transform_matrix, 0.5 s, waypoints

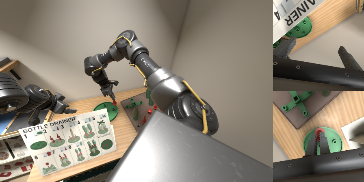R 531 -379 200, -21 -16 -96, -61 79 1, 8. L 607 -118 315, 44 -37 -82, 90 17 41, 110. Base. Head -55 41. Camera 99 -69 709, 43 -61 -66, -82 -58 0
right matrix: -0.759 -0.614 -0.215 0.531 -0.594 0.789 -0.156 -0.379 0.265 0.009 -0.964 0.200; gripper: 0.008
left matrix: 0.010 0.898 0.439 0.607 0.915 0.169 -0.367 -0.118 -0.404 0.405 -0.820 0.315; gripper: 0.110
base: 0.000 0.000 0.000
head: -0.958 0.721

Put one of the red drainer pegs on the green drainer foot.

right matrix: -0.760 -0.617 -0.205 0.573 -0.595 0.787 -0.160 -0.378 0.260 0.000 -0.966 0.131; gripper: 0.000
left matrix: 0.010 0.899 0.438 0.607 0.914 0.169 -0.368 -0.118 -0.404 0.404 -0.820 0.315
head: -0.956 0.721
